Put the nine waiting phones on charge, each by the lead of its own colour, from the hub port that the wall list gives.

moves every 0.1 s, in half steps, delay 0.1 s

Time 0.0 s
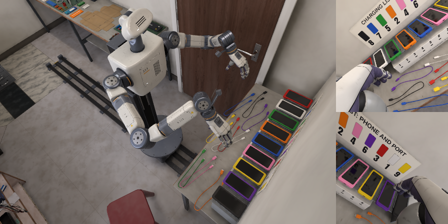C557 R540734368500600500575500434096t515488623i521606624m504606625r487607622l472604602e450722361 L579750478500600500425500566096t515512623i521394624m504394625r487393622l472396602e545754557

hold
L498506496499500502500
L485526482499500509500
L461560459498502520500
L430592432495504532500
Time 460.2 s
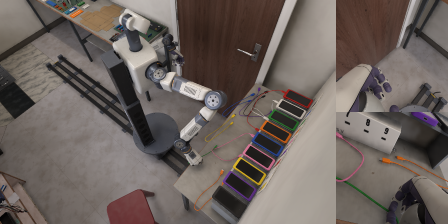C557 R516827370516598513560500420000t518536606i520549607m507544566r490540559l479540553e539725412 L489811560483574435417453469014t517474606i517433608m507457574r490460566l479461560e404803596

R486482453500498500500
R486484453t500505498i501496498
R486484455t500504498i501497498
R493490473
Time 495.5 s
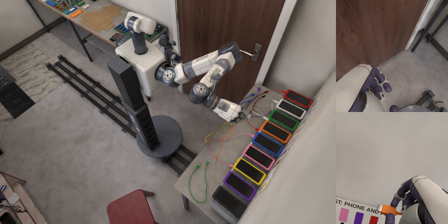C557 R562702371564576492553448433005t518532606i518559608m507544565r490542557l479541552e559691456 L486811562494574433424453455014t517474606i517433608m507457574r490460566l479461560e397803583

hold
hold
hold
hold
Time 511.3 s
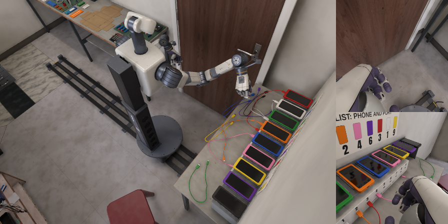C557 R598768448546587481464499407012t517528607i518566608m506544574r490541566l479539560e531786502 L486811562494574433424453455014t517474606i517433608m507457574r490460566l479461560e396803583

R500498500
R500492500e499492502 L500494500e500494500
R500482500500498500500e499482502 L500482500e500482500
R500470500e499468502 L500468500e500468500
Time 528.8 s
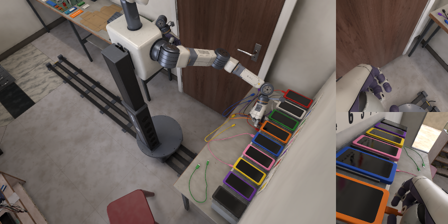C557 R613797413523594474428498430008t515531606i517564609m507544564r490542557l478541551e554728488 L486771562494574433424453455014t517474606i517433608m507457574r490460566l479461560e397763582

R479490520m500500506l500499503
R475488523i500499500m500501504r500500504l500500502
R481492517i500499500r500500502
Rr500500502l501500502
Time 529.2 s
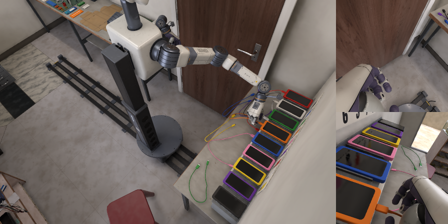C557 R609795417523594474428498430012t517528607i517566608m507543573r490541564l478539556e551727494 L486771562494574433424453455014t517474606i517433608m507457574r490460566l479461560e397763582

hold
Rm500500501l500500502
R496496502500498500500t500497500i500503500l500500502
R475476520498488499500e480482551
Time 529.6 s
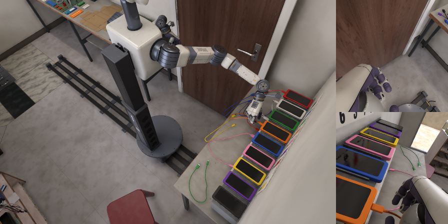C557 R608795417523594474428498430012t517528607i517566608m507544574r490541565l479539558e551727495 L486771562494574433424453455014t517474606i517433608m507457574r490460566l479461560e397763582

R451454537499476497500
R431452527499466497500e451460597
R421462501499462497500e468440576
R419480468499462497500e501414542
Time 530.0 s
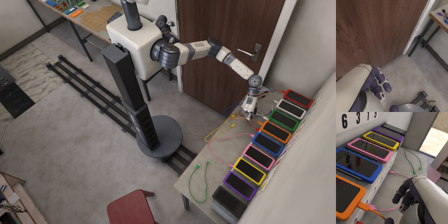C557 R600788423528593478440499420016t517525607i517568608m507544574r490541565l478539560e544722510 L486771562494574433424453455014t517474606i517433608m507457574r490460566l479461560e397763582

R420494450499464497500e525412509
R430500449498468499500e529438489
R443500458497474501500e517482487
R449498464497478501500e496530495
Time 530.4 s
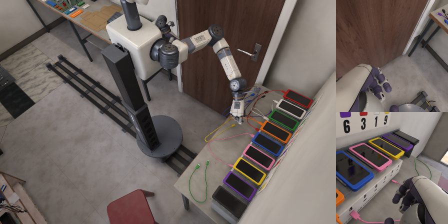C557 R584786415535593486462500408016t517525607i517569608m507544574r490541565l478539560e547706514 L486771562494574433424453455014t517474606i517433608m507457574r490460566l479461560e397763582

R444500461498476499500e468588503
R437500452499470497500e456620493
R430500446499464497500e460622473
R426500439500460496500e459626451
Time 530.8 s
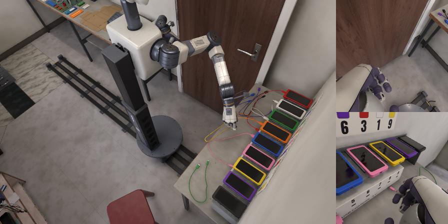C557 R572786407537592491479499402016t517525607i517569608m507544574r490541565l478539560e542720513 L486771562494574433424453455014t517474606i517433608m507457574r490460566l479461560e397763582

R423500437500460496500
R422498439500460496500
R419498440502460497500
R421500441502462497500
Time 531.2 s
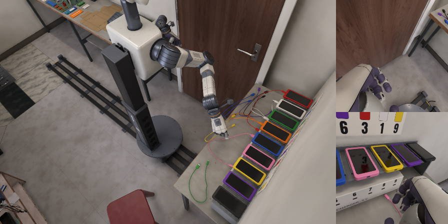C557 R554786393540591504511499401016t517525607i517569608m507544574r490541565l478539560e529753494 L486771562494574433424453455014t517474606i517433608m507457574r490460566l479461560e397763582

R420500438502462497500
R420502438502462497500e435570375
R419500437502460497500e433556372
R421500441502462497500e420544378
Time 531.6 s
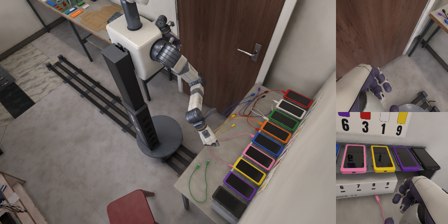C557 R540786382539591514534500406016t517525607i517569608m507544574r490541565l478539560e519766475 L486771562494574433424453455014t517474606i517433608m507457574r490460566l479461560e397763582

R419500440502462497500e407534380
R419500440504462498500e412518385
R419504440501462498500e406506391
R424518443501462498500e382498409
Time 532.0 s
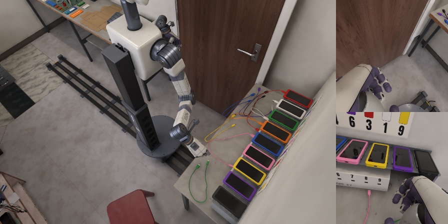C557 R523786370536590526559500419016t517525607i517569608m507544574r490541565l478539560e502773449 L486771562494574433424453455014t517474606i517433608m507457574r490460566l479461560e397763582

R436526452503470499500e380492431
R462518474503484499500e428492465
R488506493
hold
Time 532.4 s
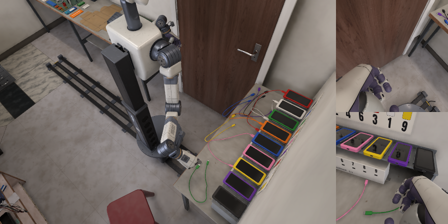C557 R510789360530589535575501434016t517525607i517569608m507544574r490541565l478539560e481771435 L486771562494574433424454455014t517474606i517433608m507457574r490460566l479461560e397763582

hold
hold
hold
R502500497 B500501500
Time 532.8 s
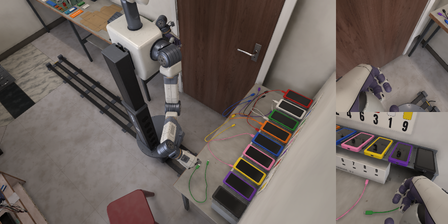C557 R510789361530589535575501434016t517525607i517569608m507544574r490541565l478539560e481772435 L486771562494574433424453455014t517474606i517433608m507457574r490460566l479461560e397763582

R507500495 B500504500
R512500491 B500507500
R514500487 B499510500
R516498484 B499512500
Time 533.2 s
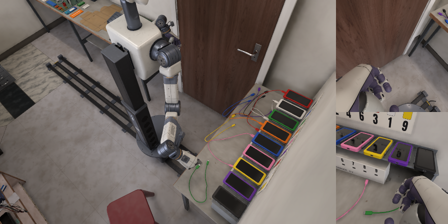C557 R511790360530589535575501434016t517525607i517569608m507544574r490541565l478539560e481771435 L486771563494574433424453455014t517474606i517433608m507457574r490460566l479461560e396763584

R520498481 B499514500
R522498482 B498515500
R521500484 B498514500
R519500483 B499513500
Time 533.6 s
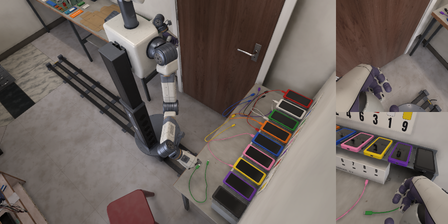C557 R510789360530589535575501434016t517525607i517569608m507544574r490541565l478539560e478770435 L481771567494574433424453455014t517474606i517433608m507457574r490460566l479461560e391763587

R518500485 B500512500
R514502487 B499510500
R509500492 B499506500
hold
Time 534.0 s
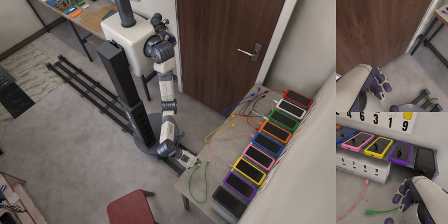C557 R510789361530589535575501434016t517525607i517569608m507544574r490541565l478539560e475769436 L477771570494574433424453455014t517474606i517433608m507457574r490460566l479461560e387763590

hold
hold
hold
R500500500
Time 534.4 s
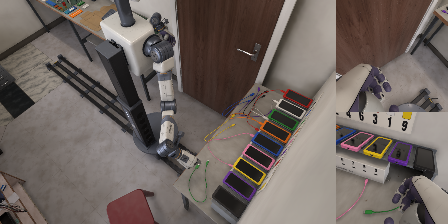C557 R510789360530589535575501434016t517525607i517569608m507544574r490541565l478539560e475769436 L477771570494574433424453455014t517474606i517433608m507457574r490460566l479461560e387763591

hold
hold
hold
hold
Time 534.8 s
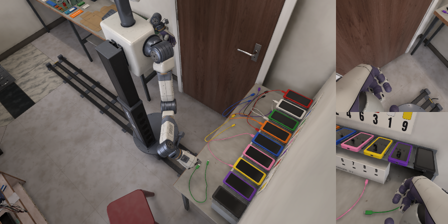C557 R510789361530589535575501434016t517525607i517569608m507544574r490541565l478539560e475769436 L477771570494574433424453455014t517474606i517433608m507457574r490460566l479461560e387763591

L500502500
R500498500e499508497 L500510500e500510500
Re500516496 L500518500e500518500
Re502524492 L500524500e500526500
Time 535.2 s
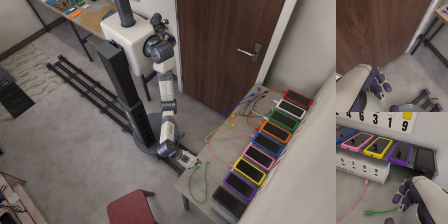C557 R510789360530589535575501434016t517525607i517569608m507544574r490541565l478539560e475770436 L477772570494574433424453455014t517474606i517433608m507457574r490460566l479461560e387764591

R500498500e502528489 L500530500e500532500
Re500532488 L500536500e500538500
Re501534487 L500538500e502540501
Re502536485 L500540500e502542501
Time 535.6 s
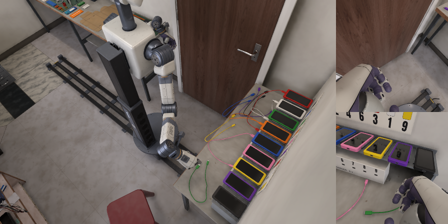C557 R510789360530589534575501434016t517525607i517569608m507544574r490541565l478539560e475775434 L477778570494574433424453455014t517474606i517433608m507457574r490460566l479461560e387770591

Re502534485 L500540500e502540501
R500500500e502532485 L500538500e500538500
Re501526487 L500532500e500534500
Re502522489 L500526500e500528500
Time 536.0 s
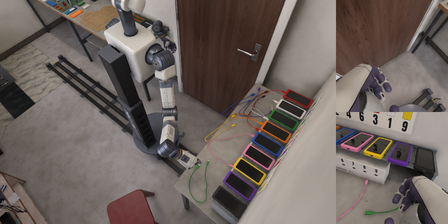C557 R510789361530589534575500434016t517525607i517569608m507544574r490541565l478539560e476782431 L477786570494574433424453455014t517474606i517433608m507457574r490460566l479461560e387778591

R500500500e501516491 L500520500e500520500
R500502500e500510496 L500512500e500512500
hold
hold
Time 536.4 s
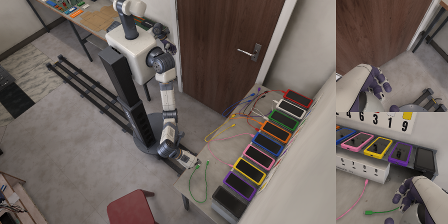C557 R510789361530589535575501434016t517525607i517569608m507544574r490541565l478539560e476786429 L477791570494574433424453455014t517474606i517433608m507457574r490460566l479461560e387783591

R498542499e466508515
R496584500500498500500e438512531 L500502500
R493610500e449514537
R493610500e479512532
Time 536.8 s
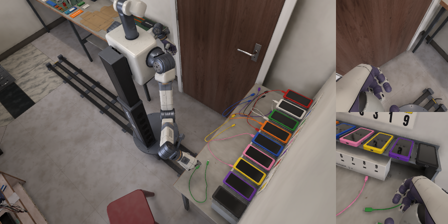C557 R510798360530589535575501434016t517525607i517569608m507544574r490541565l478539560e470787432 L477791570494574433424453455014t517474606i517433608m507457574r490460566l479461560e387783591

R496602500498500499500e497510526
R496584500e499506518
R497548501e499504509
R497518501e501502503
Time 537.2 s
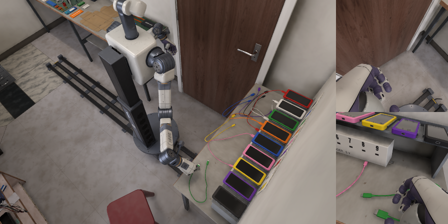C557 R509819360530589535576500435016t517525607i517569608m507544574r490541565l478539560e467789437 L477791570494574433424453455014t517474606i517433608m507457574r490460566l479461560e387783591

hold
hold
R516524500499498502500
R530550501
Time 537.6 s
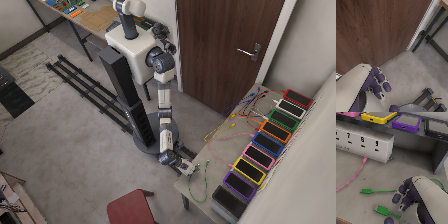C557 R508820360530589534576500434016t517525607i517569608m507544574r490541565l478539560e467789437 L477791570494574433424453455014t517474606i517433608m507457574r490460566l479461560e387783591

R530556501500498500500
R519548499
R509536501
R502526501
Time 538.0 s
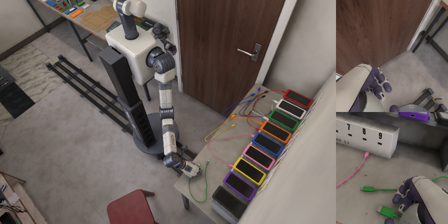C557 R513830360529589535576500436016t517525607i517569608m507544574r490541565l478539560e470789437 L477791570494574433424453455014t517474606i517433608m507457574r490460566l479461560e387783591

hold
hold
R500504500t499500500i499500500
hold
Rt499505500i500495500
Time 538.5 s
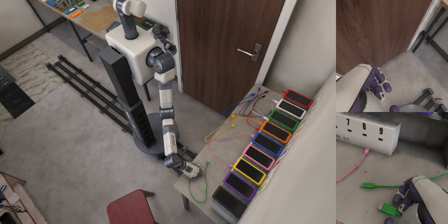C557 R514833360529589535576500436016t518525606i517568608m507544574r490541565l478539560e470789438 L477791570494574433424453455014t517474606i517433608m507457574r490460566l479461560e387783591

Rt500505500
hold
Ri501495500
hold
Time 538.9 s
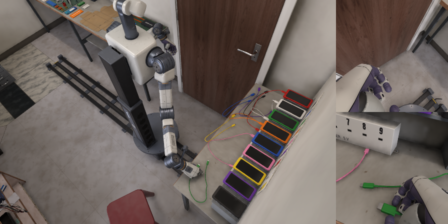C557 R514833360529589534576500435010t518529606i518564608m507544574r490541565l478539560e470790438 L477791570494574433424453455014t517474606i517433608m507457574r490460566l479461560e387783591

Rt499502500i500495500
Rt499503500i500495500
Rt499504500
Rt499500500i500499500
Rt500503498i501497498m500500498r500500499l501500498
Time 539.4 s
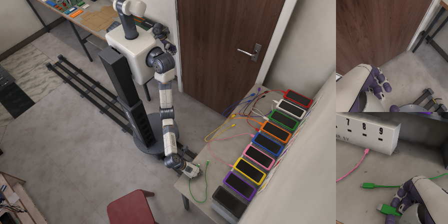C557 R514833360529589534576500435005t518531607i518559608m507544574r490541565l478539560e470790438 L477791570494574433424453455014t517474606i517433608m507457574r490460566l479461560e387783591

Rt500506497i501494496m500500497r500500497
Rt500507497m500500497l501500497
Rm500500497r500500497
R500498500t500505497m500500497r500500497l500500498
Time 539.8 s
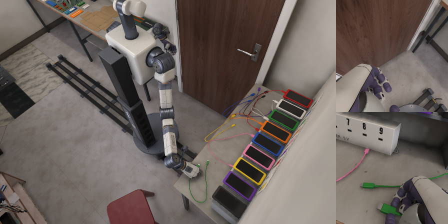C557 R514833361529589534576500435004t518532606i518559607m507544571r490541563l479539557e470790438 L477791570494574433424453455014t517474606i517433608m507457574r490460566l479461560e387783591

R500492500m500500497l500500498
R501482498t500503498m500500497r500500497l500500498
R500474500t500501499i501496498m500500497l500501498e505500499
R500466500t500500499m500500497r500501497l500501498
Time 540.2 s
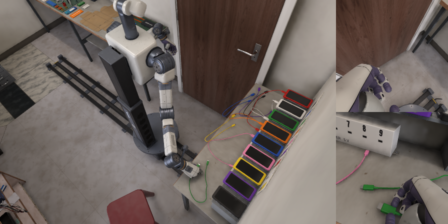C557 R514831360529589534576500435004t518533606i518560608m507544567r490540560l479539554e470790438 L477791570494574433424453455014t517474606i517433608m507457574r490460566l479461560e387783591

R500462500t499500499
R500474500500498500500m500501499l500501499
Ri500497499r499501500
hold
